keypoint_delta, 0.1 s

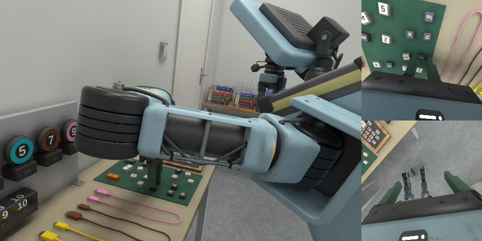R 331 165 887, 0 100 0, 68 0 73, 110. L -40 367 652, 0 100 0, -38 0 -93, 25. Base. Camera 398, 3 27 96, 99 -10 0

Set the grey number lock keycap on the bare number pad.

R500500500 L501510500
